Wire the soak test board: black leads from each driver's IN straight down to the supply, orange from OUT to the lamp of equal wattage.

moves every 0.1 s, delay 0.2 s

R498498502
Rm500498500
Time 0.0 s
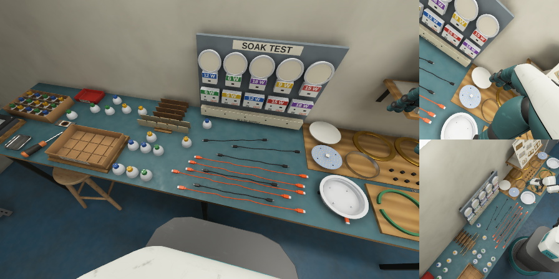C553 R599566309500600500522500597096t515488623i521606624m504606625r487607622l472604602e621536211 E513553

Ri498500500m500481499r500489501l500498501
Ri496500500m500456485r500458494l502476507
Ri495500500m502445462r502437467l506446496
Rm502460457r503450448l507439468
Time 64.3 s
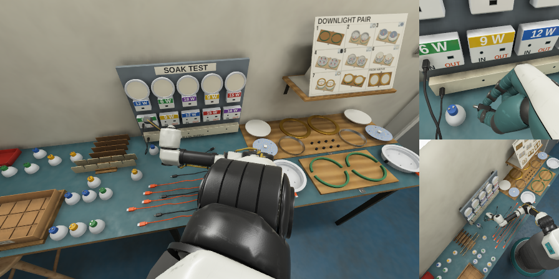C546 R443647392446582520539504592000t516536625i516558626m506545563r490543556l478542551e533611326 E431546

R518502512501519499500m500499502r500500501l500499501
R518505512501519499500r500500502
R517507511500519499500m500499502l501499502
R517509511500519499500
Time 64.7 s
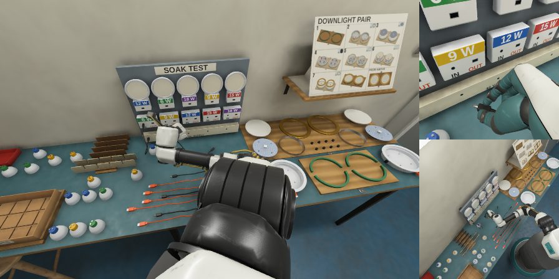C546 R451647398455582534563502578001t516535625i516558626m506545564r490543556l478542551e529614326 E431546

R516511511500520499500
R515513511501519499500
R514515511501519499500
R514517511500519499500
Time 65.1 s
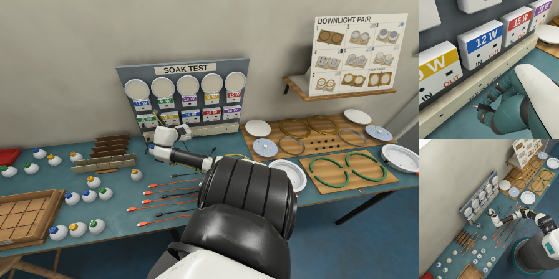C546 R459651404467583546582501557001t516535624i516558626m506544565r490543558l479541553e521617324 E431546

R513518512500519499500
R511518512500517500500
R509518512501514500500t500508498i501492497r500499500
R506515511500510500500t500507498
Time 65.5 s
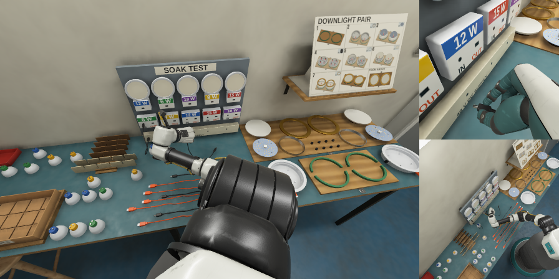C546 R466659409482583553595500532001t516535624i516558626m506544565r490543558l479541553e510620322 E431546

R503511510500506500500t501509498i502491497
R501504506t501508498i501492498
Ri501493498
R501498499
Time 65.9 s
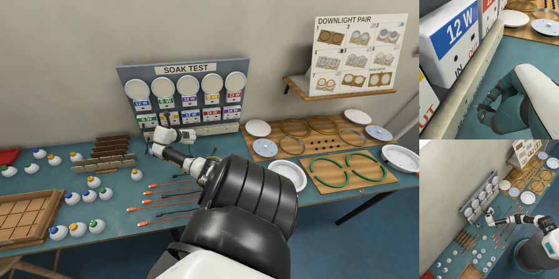C546 R469666415491583555599500517001t516535625i516558626m506544566r490542558l479541553e501618323 E431546

R501498498t500507498
hold
hold
hold
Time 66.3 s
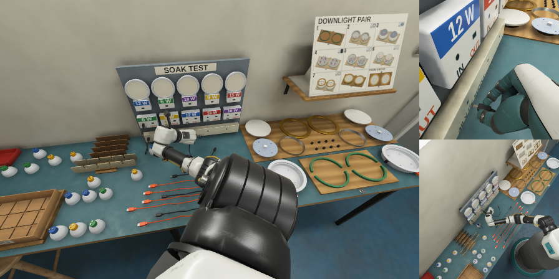C546 R469667415491583555599500517001t517535625i516558626m506544566r490542558l479541553e500618323 E431546

hold
hold
hold
hold
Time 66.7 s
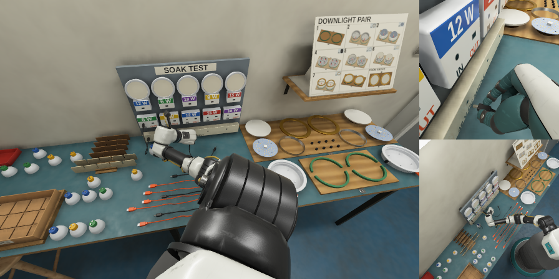C546 R469667415491583555599500517001t516535625i516558626m506544566r490542558l479541553e500618323 E431546

hold
hold
hold
hold
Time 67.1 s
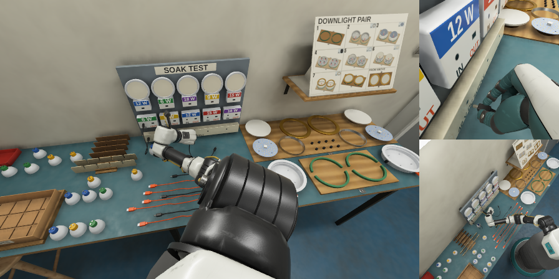C546 R469667415491583555599500517001t516535625i516558626m506544566r490542558l479541553e500618323 E431546

hold
hold
hold
hold
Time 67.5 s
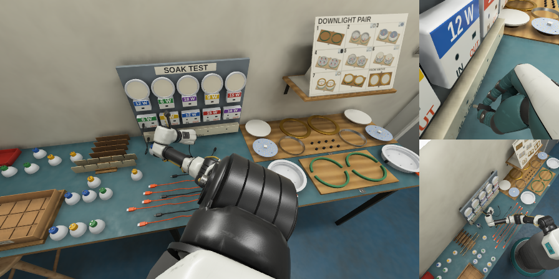C546 R469667415491583555599500517001t516535625i516558626m506544566r490542558l479541553e500618323 E431546

hold
hold
R501498487
R500498475500498500500
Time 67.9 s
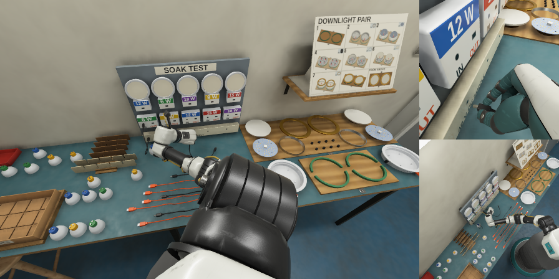C546 R469667415491583555599500517001t516535625i516558626m506544566r490542558l479541553e500618323 E431546

R496498465500493500500
R491496461501489500500t501509497i501491497
R486495463501485500500t501508498i501492498
R483495468500482500500t501509497i501491497r500501499l500500499
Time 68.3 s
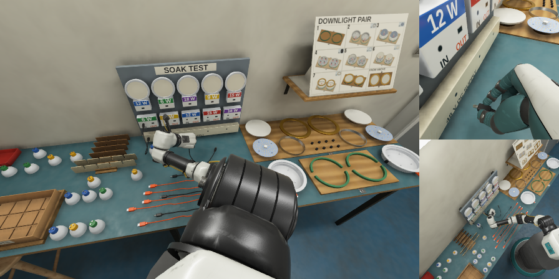C546 R469667407488583555598500521001t516535625i516558626m506544566r490542558l479541553e507622319 E431546

R482495472500481500500t501510497i502489497m500501499l500501499
R481496475500481501500t500507498i501492497
R481496477500481502500
R481496478500481502500m500500501l500499501
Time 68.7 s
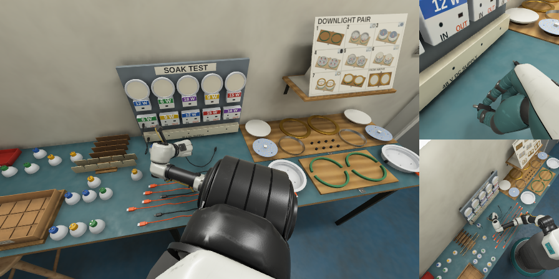C546 R461665393475583551590500544000t517536625i516558626m506544565r490542558l479541552e516626312 E431546

R482496479501482501500t501507498i501493498r500499501
R481495480501482501500
R480496480500481502500
R480496480500481502500
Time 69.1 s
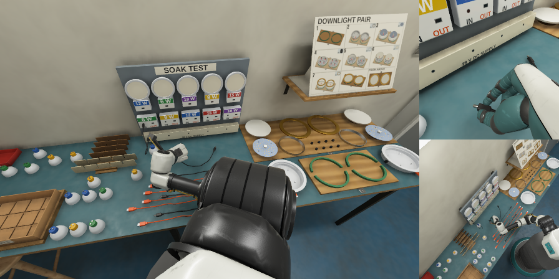C546 R453664383461582542575501567001t517536625i516558626m506545566r490542558l478541553e522628306 E431546

R481497481501481501500
R481497481501481502500
R481498481501482502500
R480498481501482502500
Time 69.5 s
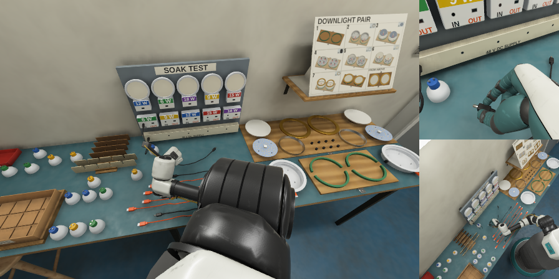C546 R444663375449581530553502585001t517536625i516558626m506545566r490542559l478540553e526629302 E431546

R479499482501481502500
R480501482501481502500i501491498
R480503482501481502500i501492498
R480505482501481502500
